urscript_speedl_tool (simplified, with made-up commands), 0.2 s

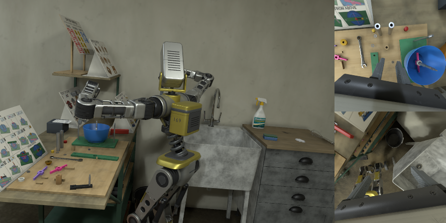R 18 282 1916, 0 100 0, 56 0 83, 110. L -447 389 1435, -26 96 9, 31 0 95, 31. Base. Camera 580, 2 20 98, 100 -9 0

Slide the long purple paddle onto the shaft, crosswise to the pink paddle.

right: speedl(in_tool([0.000, 0.000, 0.000, 0.00, 0.00, 0.00]), a=5)
right: rq_move(0)
left: speedl(in_tool([-0.016, -0.198, 0.060, 0.29, -0.22, -1.18]), a=5)
left: rq_move(190)
set_base([0.000, 0.000, 0.00])
